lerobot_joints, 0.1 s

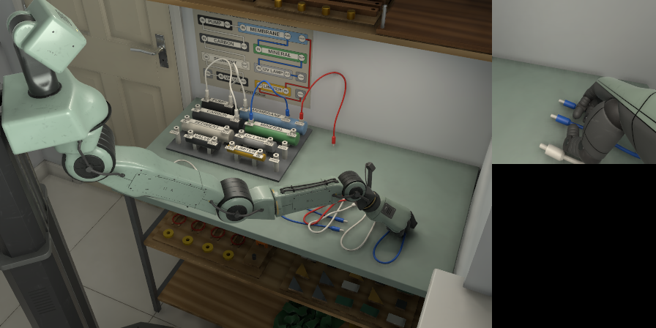R joints 6 48 44 -11 -50 60, 912 -79 3, 34 33 -88, 62 -78 -5, 4, tips 23 40 128, 24 73 130, 8 52 90, -13 49 80. Torso joints 582. Base. Camera 150 -1047 1249, 22 73 -65, 95 -32 -4
{"j1.pos": 5.8, "j2.pos": 47.7, "j3.pos": 43.7, "j4.pos": -11.0, "j5.pos": -50.0, "j6.pos": 59.9, "grip.pos": 3, "thumb_x.pos": 22.5, "thumb_y.pos": 39.7, "thumb_z.pos": 128.3, "index_x.pos": 24.0, "index_y.pos": 72.8, "index_z.pos": 130.5, "middle_x.pos": 8.0, "middle_y.pos": 52.5, "middle_z.pos": 89.7, "ring_x.pos": -13.4, "ring_y.pos": 48.6, "ring_z.pos": 80.0, "t1.pos": 582.4, "forward.pos": 0.0, "left.pos": 0.0, "turn_left.pos": 0.0}

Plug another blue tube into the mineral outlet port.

{"j1.pos": 5.8, "j2.pos": 48.3, "j3.pos": 40.9, "j4.pos": -11.4, "j5.pos": -48.0, "j6.pos": 60.5, "grip.pos": 0, "thumb_x.pos": 22.5, "thumb_y.pos": 42.8, "thumb_z.pos": 128.0, "index_x.pos": 25.0, "index_y.pos": 67.8, "index_z.pos": 130.5, "middle_x.pos": 7.2, "middle_y.pos": 52.5, "middle_z.pos": 89.7, "ring_x.pos": -13.4, "ring_y.pos": 49.1, "ring_z.pos": 79.8, "t1.pos": 582.4, "forward.pos": 0.2, "left.pos": 0.0, "turn_left.pos": 0.0}
